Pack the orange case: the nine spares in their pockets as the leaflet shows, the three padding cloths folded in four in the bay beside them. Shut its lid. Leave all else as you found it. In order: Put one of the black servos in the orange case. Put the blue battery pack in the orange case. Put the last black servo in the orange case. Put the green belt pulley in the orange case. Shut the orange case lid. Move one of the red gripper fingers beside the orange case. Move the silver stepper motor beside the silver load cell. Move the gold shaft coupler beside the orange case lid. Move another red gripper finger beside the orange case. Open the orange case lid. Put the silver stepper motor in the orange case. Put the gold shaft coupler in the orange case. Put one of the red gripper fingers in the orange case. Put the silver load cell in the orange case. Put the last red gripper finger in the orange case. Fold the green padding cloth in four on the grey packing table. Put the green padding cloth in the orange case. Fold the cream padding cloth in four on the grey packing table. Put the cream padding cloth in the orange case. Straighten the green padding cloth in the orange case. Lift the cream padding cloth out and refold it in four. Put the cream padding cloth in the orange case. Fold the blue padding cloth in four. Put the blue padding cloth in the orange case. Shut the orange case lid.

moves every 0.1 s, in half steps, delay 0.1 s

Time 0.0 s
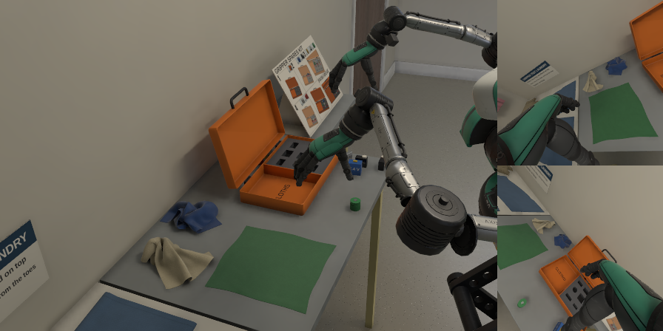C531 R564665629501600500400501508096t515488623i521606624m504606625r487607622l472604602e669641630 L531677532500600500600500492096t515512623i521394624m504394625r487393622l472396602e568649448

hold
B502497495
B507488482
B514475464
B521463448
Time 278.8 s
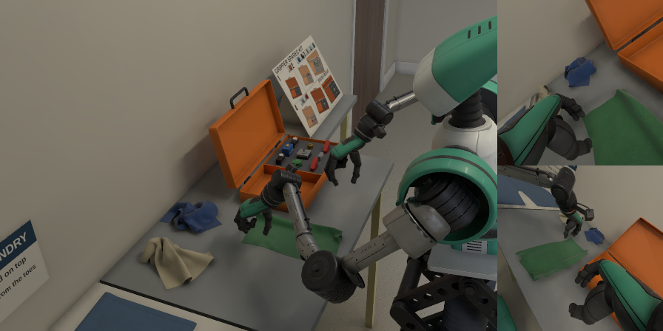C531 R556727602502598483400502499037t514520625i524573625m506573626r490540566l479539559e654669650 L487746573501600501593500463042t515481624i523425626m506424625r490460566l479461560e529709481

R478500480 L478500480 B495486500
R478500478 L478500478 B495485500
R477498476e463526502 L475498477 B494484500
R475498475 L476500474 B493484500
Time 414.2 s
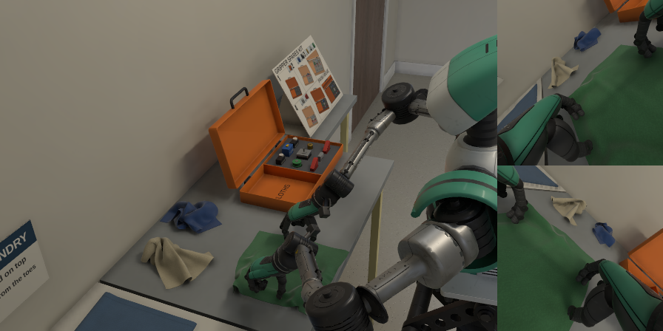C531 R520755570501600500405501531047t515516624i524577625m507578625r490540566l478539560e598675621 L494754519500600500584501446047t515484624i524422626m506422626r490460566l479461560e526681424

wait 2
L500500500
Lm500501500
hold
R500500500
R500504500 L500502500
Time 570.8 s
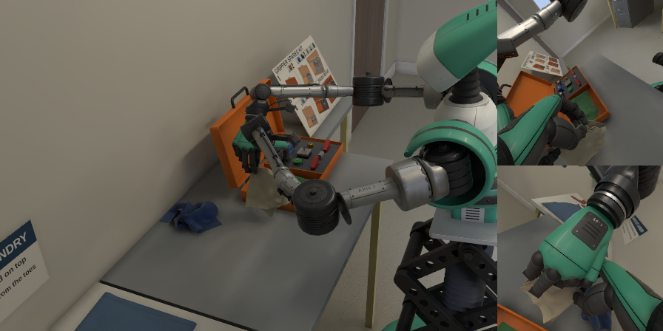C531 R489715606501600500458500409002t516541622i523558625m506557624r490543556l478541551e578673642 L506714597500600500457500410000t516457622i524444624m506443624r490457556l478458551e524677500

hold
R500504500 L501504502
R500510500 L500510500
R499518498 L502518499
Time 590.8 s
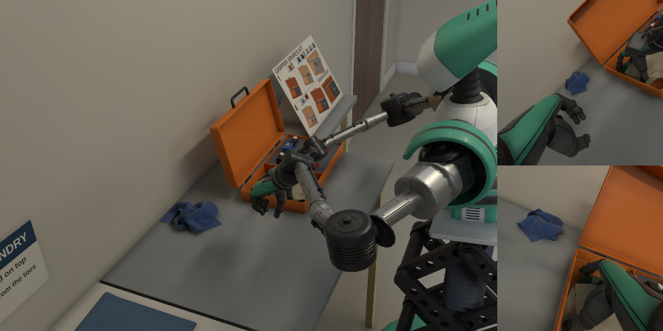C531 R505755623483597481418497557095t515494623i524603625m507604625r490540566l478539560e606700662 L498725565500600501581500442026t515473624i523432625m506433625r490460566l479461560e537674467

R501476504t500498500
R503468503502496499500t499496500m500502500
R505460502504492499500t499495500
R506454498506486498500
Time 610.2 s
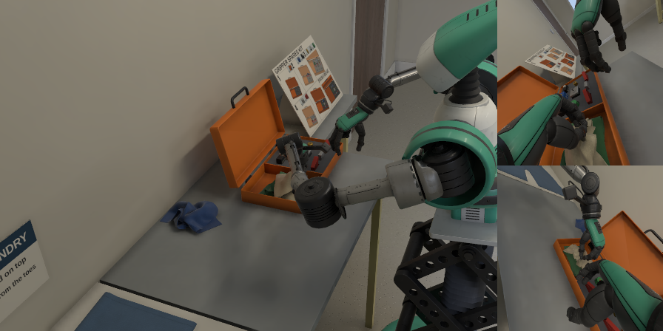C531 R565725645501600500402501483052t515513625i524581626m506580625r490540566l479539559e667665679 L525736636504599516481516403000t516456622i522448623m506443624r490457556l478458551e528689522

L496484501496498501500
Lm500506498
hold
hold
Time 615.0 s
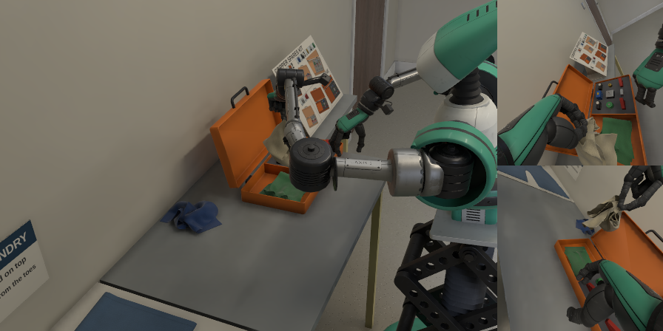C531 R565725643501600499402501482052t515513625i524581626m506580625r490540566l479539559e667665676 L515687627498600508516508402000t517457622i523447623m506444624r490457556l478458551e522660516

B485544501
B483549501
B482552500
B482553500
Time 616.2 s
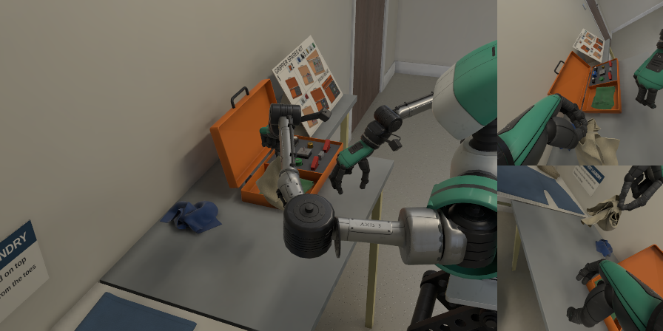C531 R559725589501600500402501482052t515513625i524581626m506580625r490540566l479539559e660665624 L508687573499600510517510402000t517457622i523447623m506444624r490457556l478458551e516661463

hold
hold
hold
hold
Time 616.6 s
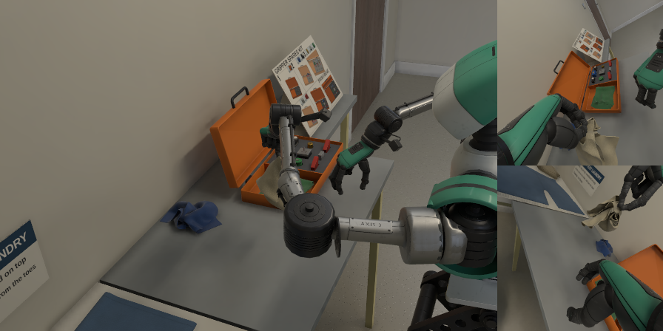C531 R559725589501600499402501482052t515513625i524581626m506580625r490540566l479539559e660665624 L508687573498600509517509402000t517457622i523447623m506444624r490457556l478458551e516661463

hold
hold
hold
hold
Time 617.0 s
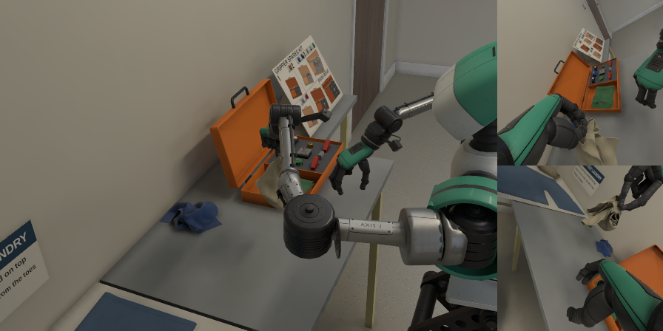C531 R559725589501600500402501482052t515513625i524581626m506580625r490540566l479539559e660665624 L508687573498600509517509402000t517457622i523447623m506444624r490457556l478458551e516660463

hold
hold
hold
hold
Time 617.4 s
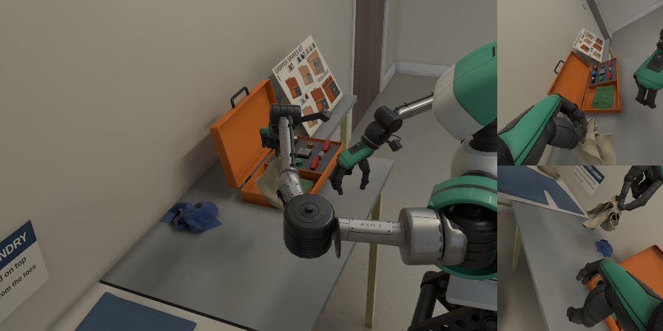C531 R559725589501600500402501482052t515513625i524581626m506580625r490540566l479539559e660665624 L508687573498600509517509402000t517457622i523447623m506444624r490457556l478458551e516660463

hold
hold
hold
hold
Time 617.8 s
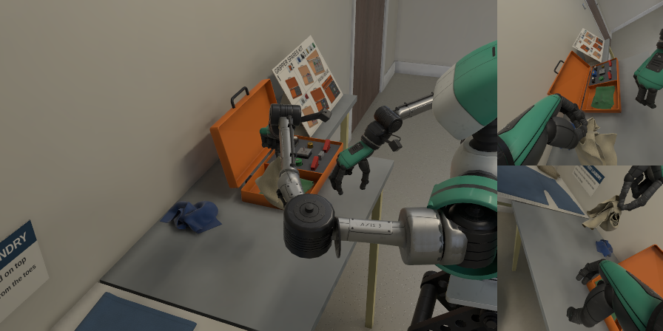C531 R559725589501600500402501482052t515513625i524581626m506580625r490540566l479539559e660665624 L508687573498600509517509402000t517457622i523447623m506444624r490457556l478458551e516660463

hold
hold
hold
hold
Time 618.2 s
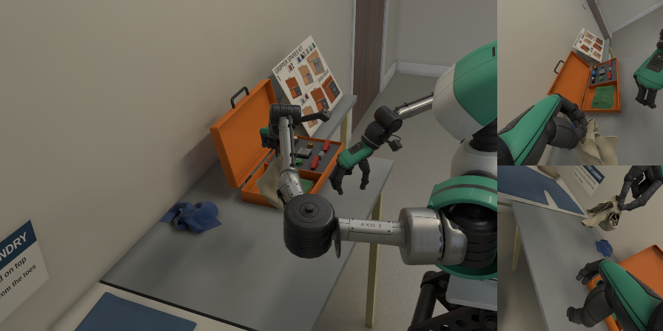C531 R559725589501600500402501482052t515513625i524581626m506580625r490540566l479539559e660665624 L508687573498600509517509402000t517457622i523447623m506444624r490457556l478458551e516660463

hold
hold
hold
hold
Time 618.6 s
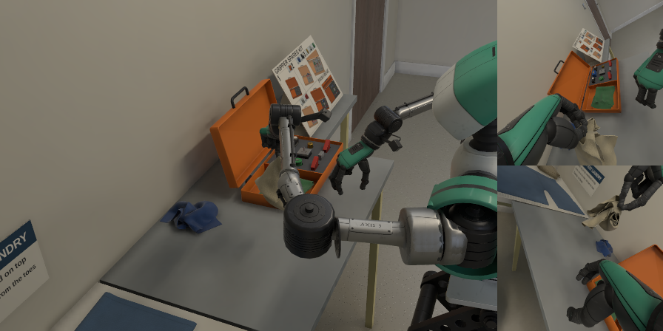C531 R559725589501600500402501482052t515513625i524581626m506580625r490540566l479539559e660665624 L508687573498600509517509402000t517457622i523447623m506444624r490457556l478458551e516660463

hold
hold
hold
hold
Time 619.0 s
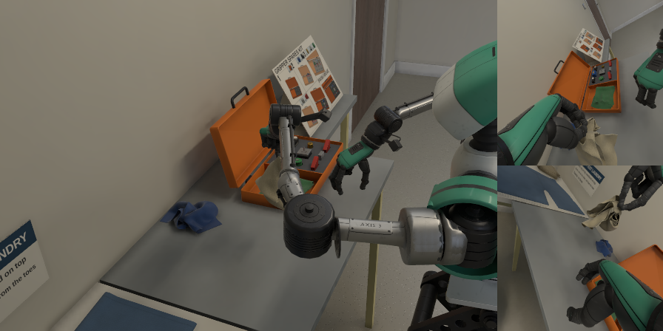C531 R559725589501600500402501482052t515513625i524581626m506580625r490540566l479539559e660665624 L508687573498600509517509402000t517457622i523447623m506444624r490457556l478458551e516660463

hold
hold
hold
hold
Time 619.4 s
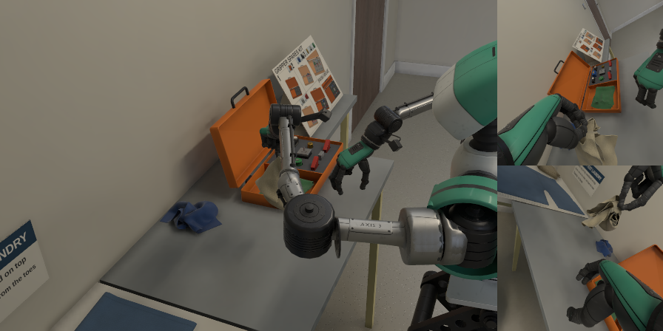C531 R559725589501600500402501482052t515513625i524581626m506580625r490540566l479539559e660665624 L508687573498600509517509402000t517457622i523447623m506444624r490457556l478458551e516660463

hold
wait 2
Rt500501500m500499500
R497498499496502501500t500505500i500495500m500495500 L499500498500498500500t500490496i499503499m500506497
R493496498492504501500
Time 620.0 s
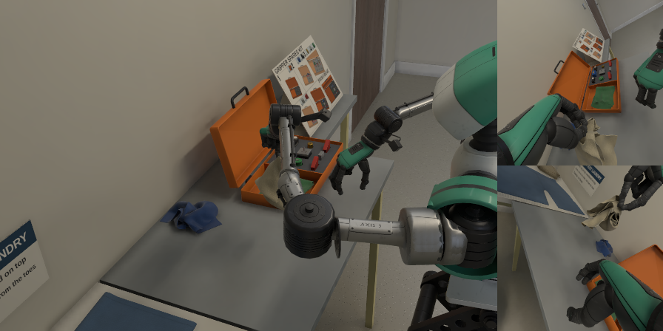C531 R559725589501600499402501482052t515514625i524581626m506580625r490540566l479539559e660665624 L508687573498600509517509402000t517457622i523447623m506444624r490457556l478458551e516660463

R487494498487508500500i500495500 L496498495500494500500
R480492498481510500500t500505499i500497499m500498499r500500499 L494498494500492500500t500490496m499507497
R475490496475512500500t500501500i500499500m500499500 L492500490500490500500i500503499
R473490496471514502500 L492500490500490500500
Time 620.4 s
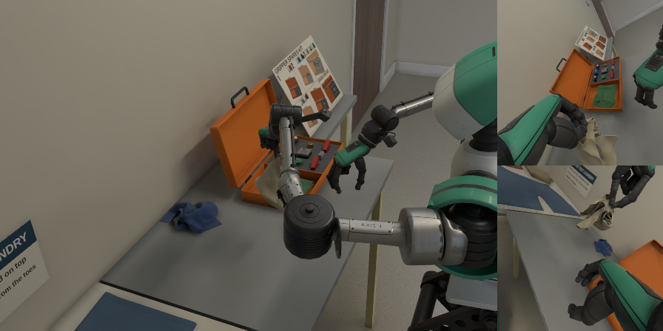C531 R555724588500599489401499488040t515520624i524575625m506575625r490540566l479539559e659666624 L507687572498600509521509403000t517456622i522448623m506444624r490457556l478458551e516660462

R473490495468516500500 L492498490500488500500
R473490495468518500500 L492498490500488500500
R473490495468518500500 L492500490500488500500
R473490495469516502500 L492500490500488500500
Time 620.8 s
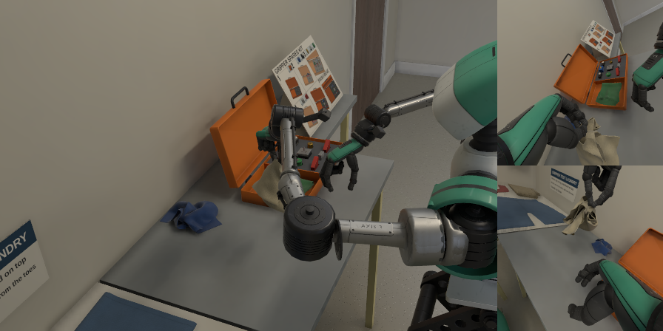C531 R550722586497595468400497500041t515519625i524575626m506575625r490540566l479539559e657667625 L505687570498600509529509405000t516456622i523447624m506444624r490457556l478458551e516660460

R473490495469516502500 L490500491500488500500
R471490495471516502500 L492498490498488501500
R471490495470516500500 L492500490498488501500
R473490495468516500500 L492498490500488500500
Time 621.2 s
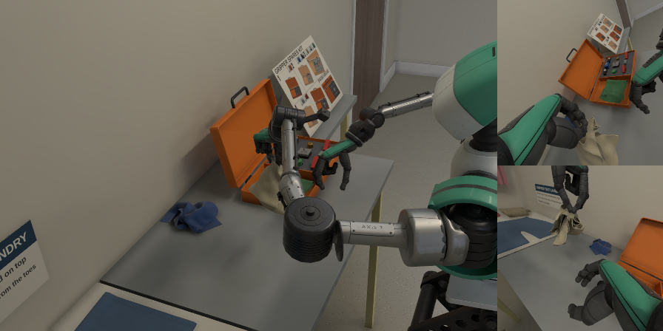C531 R544720585492586449401497512041t515519625i524575626m506575625r490540566l479539559e654669625 L504687568497600508537509408000t516456622i523447624m506444624r490457556l478458551e516659459

R473492495469518502500 L490500489500488500500
R474492492469516502500t500503500i500496500m500497500 L490498489500488500500
R475492489469516502500t500504499i500497499m500498499 L492500490500488500500
R475492489470516504500t500510498i500494499m500496499r500501498l500500498 L495500491500490500500
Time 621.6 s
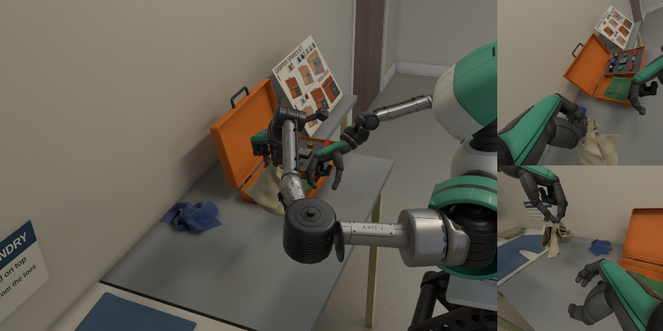C531 R538717583484573433403501523039t515520625i524573626m506573625r490540566l479539559e652671626 L502687566496600508545509411000t516456622i523447624m506444624r490457556l478458551e516659457

R475494489470516504500t500501500i500498500m500499500r500500501l500500501 L493500492500490500500
R475494488470516506500t500505500i500496500m500497500r500500499l500500499 L493498492500490500500
R475494488470516506500t500496501i500501500m500500501r500500501l500500501 L492500490500490500500
R474494486468516507500 L492500490500490500500
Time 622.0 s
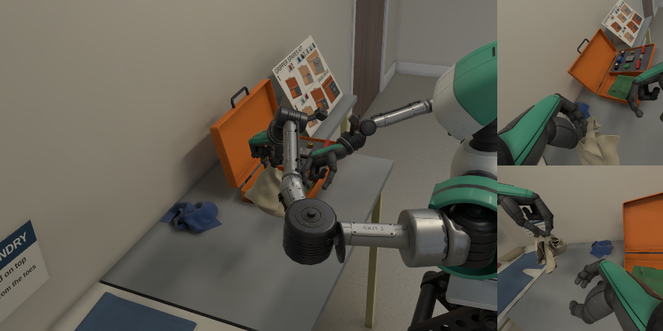C531 R532716580474557422406503534030t515525624i524569625m506571625r490540565l479539559e650673626 L500687564496600508551509414000t516456622i523447624m506444624r490457556l478458551e516658456

R474494486468516507500r500500501 L492500490498490501500
R476494485468516507500 L493498492498490501500
R476494485470516506500 L493498492501490502500
R476494485470516506500 L493500492501490502500
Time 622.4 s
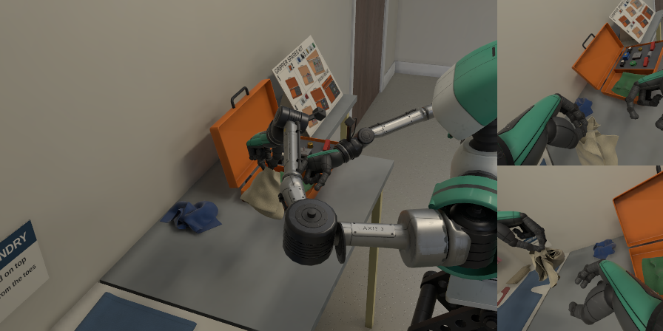C531 R526714577462537415410508543034t515522624i524571625m506571625r490540566l479539559e647677626 L499687562495600507557509418000t516456622i523447624m506444624r490457556l478458551e516658455

R475494483468516507500 L495500491500490500500
R475496483468516507500 L493498492500490500500
R476496485470516506500 L493498492500490500500
R476494485470516506500 L493500492500490500500e501492496
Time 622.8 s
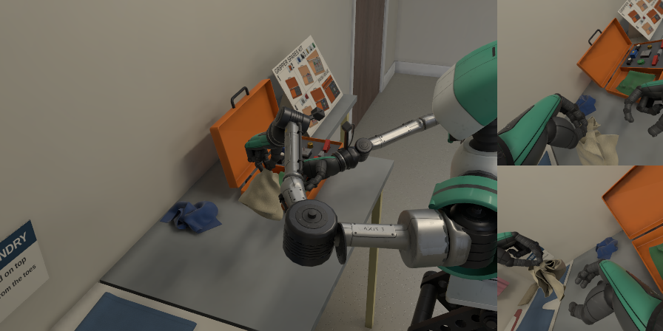C531 R521712574452517414415514551034t515522624i524571625m506571625r490540566l479539559e645684625 L497687561494600507562509422000t516456622i523447624m506444624r490457556l478458551e516658454

R475494483468516507500 L493500492500490500500e501488497
R475496483468516507500 L493498492500490500500e501490497
R478496484472514505500 L495498491500492500500e500500500
R481496488476512504500e488538483 L496500493500492500500e499500498
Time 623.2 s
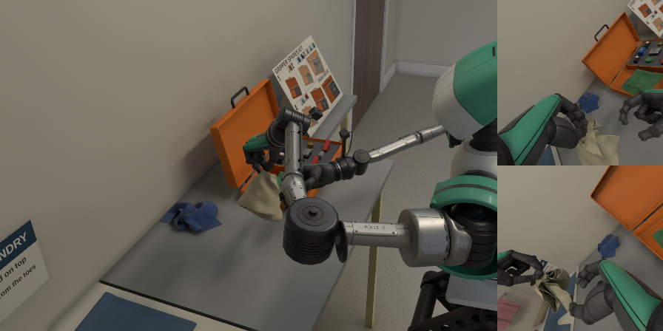C531 R515711571442497419420521556034t515522624i524571625m506571625r490540566l479539559e642693621 L496687559494600507568509427000t516456622i523447624m506444624r490457556l478458551e516656454

R486496490482510504500e491530486 L496500495
R490498495488506502500e494520489 L497498497500496500500
Re496510495
R499498498
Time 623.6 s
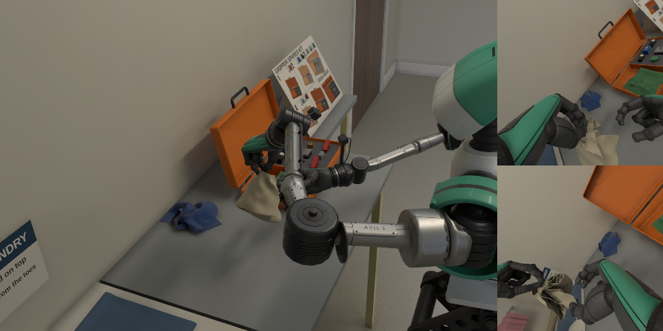C531 R512710570438487423423526558034t515522624i524571625m506571625r490540566l479539559e640699619 L495687558494600507570509429000t516456622i523447624m506444624r490457556l478458551e516656453

hold
R500498500
hold
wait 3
R494498489
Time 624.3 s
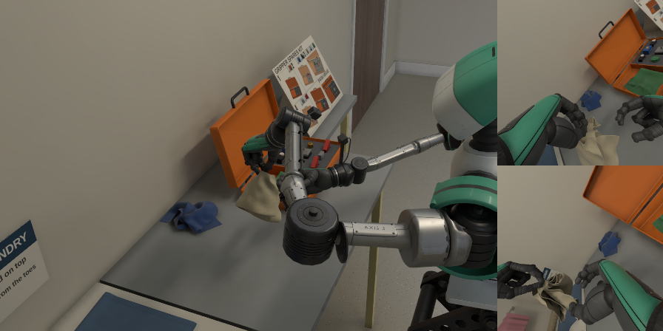C531 R512710569438487423423526558034t515522624i524571625m506571625r490540566l479539559e639699619 L495687558494600507570509429000t516456622i523447624m506444624r490457556l478458551e516656453

R487498479
R482498472
R482498472t500501500i500501500m500499500
R484498472i500499500
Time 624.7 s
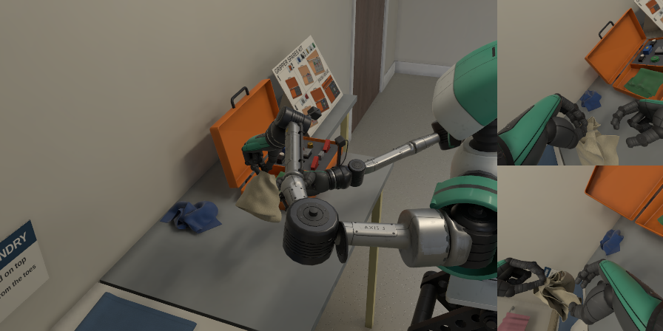C531 R509709566438487423423526558034t515522624i524571625m506571625r490540566l479539559e636699619 L495687558494600507570509429000t516456622i523447624m506444624r490457556l478458551e516656453

R485498474t500503500i500498500m500497500
R486498477t500503499i500499500m500498499
R487498481t500508499i500497500m500496499r500500498l500500498
R491498486t500504500i500496500m500496500r499500500l501500500
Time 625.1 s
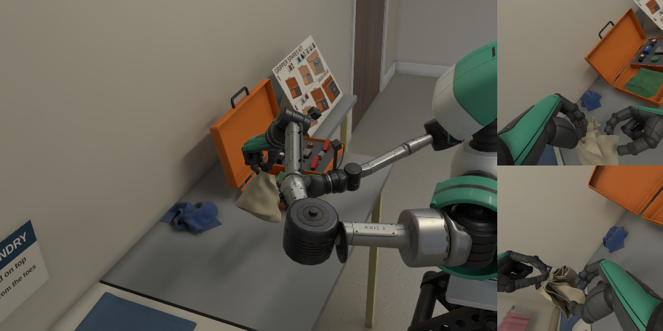C531 R506709561438487423423526558029t515525624i524570625m506569625r490540566l479539559e630699619 L495687558493600507570509429000t516456622i523447624m506444624r490457556l478458551e516656453

R494500489r500500501l500500501
Rt500498500i500501500m500501500r500500501l500500501
Rt500505499i500498500m500498499r500500499
R500498500t500501500m500499500r500501500
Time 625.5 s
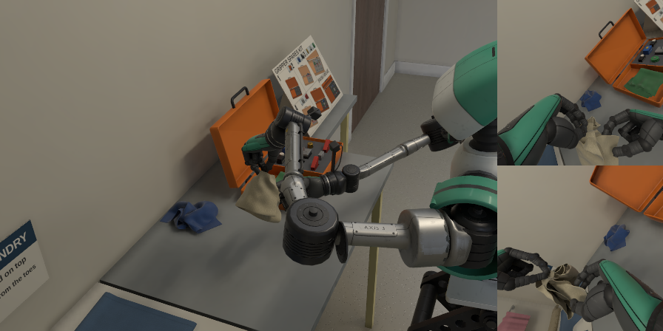C531 R505709559438487423423526558024t515528624i524567625m506566625r490540566l478539560e628699618 L495687558494600507570509429000t516456622i523447624m506444624r490457556l478458551e516656453

Rt500503500i500496500m500496500r500501500
Rt500502501i500496500m500496501r500500501
Rt499500500i500499500m501500500
Rt500506499i500497499m500498499r500500499l501500499
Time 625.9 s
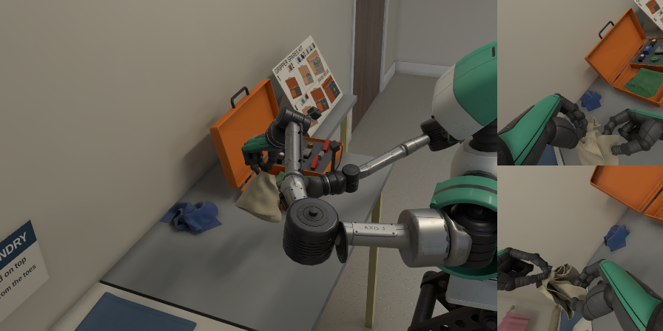C531 R505709559438487423423526558016t515531624i524563625m506562625r490541566l478539559e628699618 L495687558494600507570509429000t516456622i523447624m506444624r490457556l478458551e516656453

Rt499500500i500501500m500499500r500500499l501500500
Rt501506499i500497500m500496499l500500499
Rt501509497i499495499m500494498r500500497l500500498
Rt500499500i500501500m500501500r500500501l500500501
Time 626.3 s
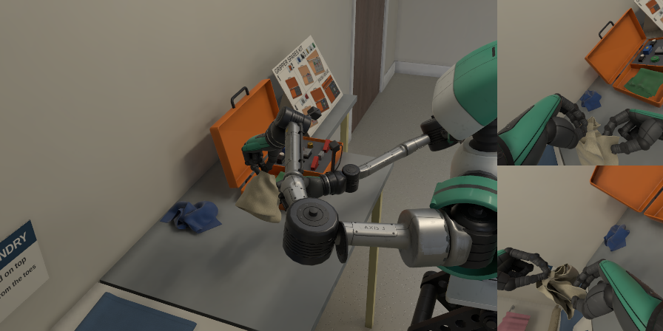C531 R505709559438487423423526558011t515535624i524562625m506560625r490540565l479539559e628699618 L495687558494600507570509429000t516456622i523447624m506444624r490457556l478458551e516656453

Rt500501500i500500499m500499500r500500501l501500500
Rt499495502i501501501m500501502l500500502
Rt500500501i500498501m500498501
Ri500498501
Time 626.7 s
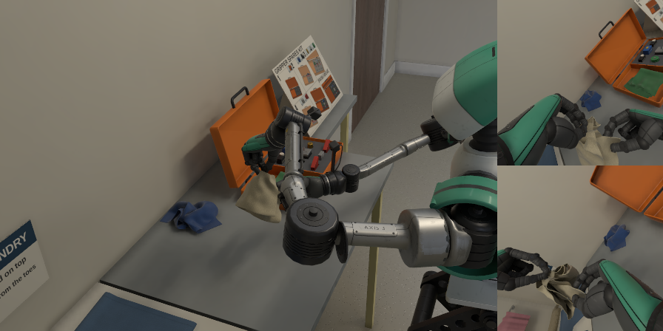C531 R505709559438487423423526558009t515536624i524561625m506559625r490540566l479539559e628699618 L495687558494600507570509429000t516456622i523447624m506444624r490457556l478458551e516656453

Ri499500500
Rt501507498i499497498m500496498r500500499l501500499
Rt500503500i500495500m500495500r500500501l501500500
Ri501497501r500500501
Rt499500501i501498501m500497501r500500501
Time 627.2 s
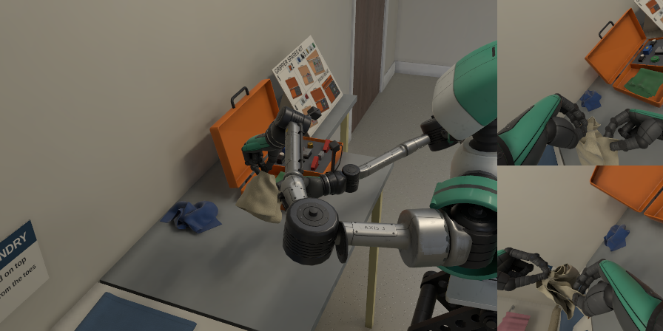C531 R505709559438487423423526558001t516540623i523557624m506555624r490540566l479539559e628699618 L495687558494600507570509429000t516456622i523447624m506444624r490457556l478458551e516656453

Rt499502501i500495500m500495500
Rt500503501i500494500m500495500
Rt500504500i500494500m500495500
Rt500507499i500493498m500495499
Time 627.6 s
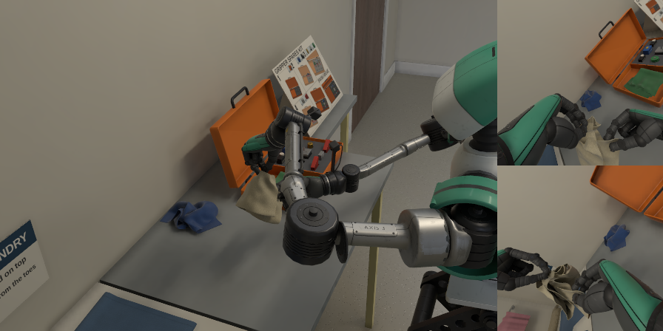C531 R505709559438487423423526558000t515539625i524553626m507551626r490540567l479539560e628699618 L495687558494600507570509429000t516456622i523447624m506444624r490457556l478458551e516656453

Rt500507499i499495498m500497498
Rt501510497i498495498m499494497r500500499l500500499
Rt501517494i497493497m498491495r500500497l500500497
Rt502520492i497491497m498489494
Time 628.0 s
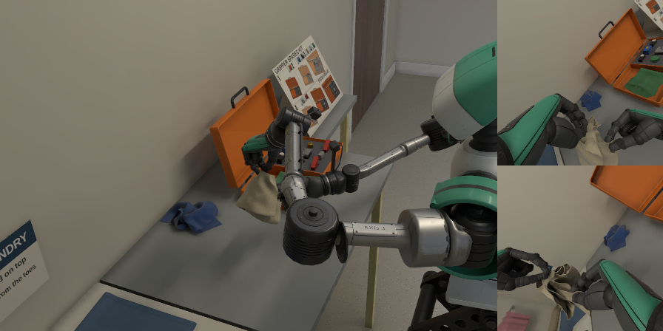C531 R505709559438487423423526558000t515539626i524550625m507551627r490540566l479539560e628699618 L495687558494600507570509429000t516456622i523447624m506444624r490457556l478458551e516656453

Rr500500497
Rr500500497l501501497
Rr500500497
Rr500500497
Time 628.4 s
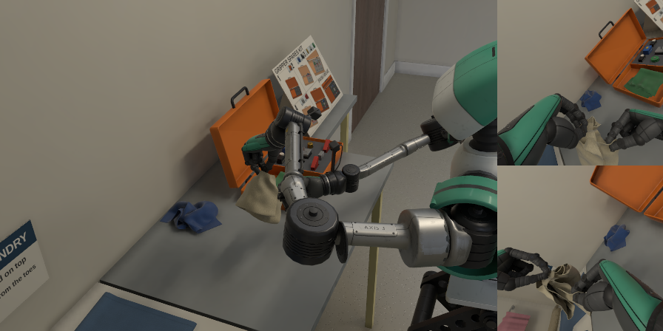C531 R505709559438487423423526558000t514540625i524548625m506550626r490540563l479539556e628699618 L495687558494600507570509429000t516456622i523447624m506444624r490457556l478458551e516656453

Rr500500497l500500498
Rl500500498
Rr500501497l500500498
Rl500501498
hold
Rr499501499
Rl500501499
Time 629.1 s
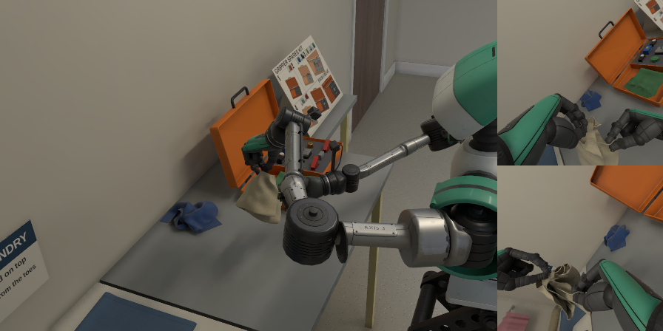C531 R505709559438487423423526558000t514540625i524548625m506550626r490542557l478541551e628699618 L495687558494600507570509429000t516456622i523447624m506444624r490457556l478458551e516656453

Rr499501499
Rr500501499
R500498500502500499500r500502499 L499502496
R500496500504498499500 L497506491503500497500
R500494500508496497500 L490510482506498494500i499503499
R500490500512494498500 L484516472511496490500
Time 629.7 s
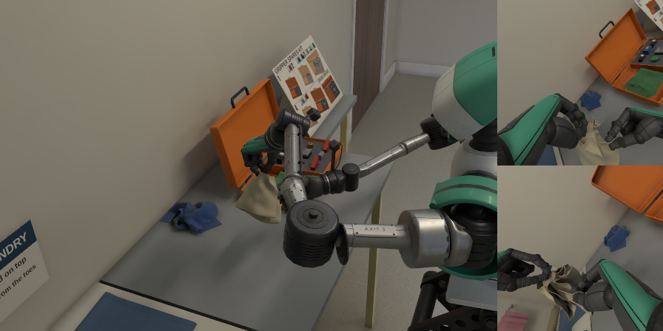C531 R505709559438489422423526558000t514540625i524548625m506550626r490543556l478542551e627698619 L494688557495600508570509430000t516456622i523447624m506444624r490457556l478458551e516657452

R499486498518492496500 L479522463514494487500t500491496
R499484498521488495500 L476528455518494483500
R498484501523488494500 L474528454517494482500t500495498i499500500m500503499r500500501
R498484501521488495500e481426519 L477528457515494482500t499509501i501489501m501492500r500501504l500501501
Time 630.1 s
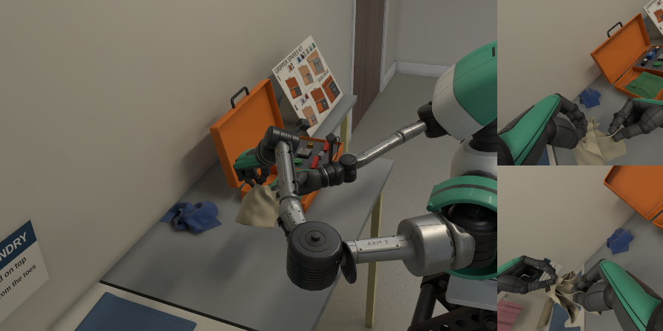C531 R505707559443501418420521556000t514540625i524548625m506550626r490543556l478542551e625689622 L490692550504598518574509433000t516457622i523447624m506444624r490457556l478458551e517662443

R500484500521490495500e480424515 L480522467512496485500t499523502i502482502m501482501r501503505l501502505
R500486500522490497500e480426511 L485518474511496488500t499527502i501478501m500479501r500501505l501502507
R500488500522490497500 L489516480509494490500i500484501m500485501l500501506
R500484500522492497500 L492514482508494491500r500500502
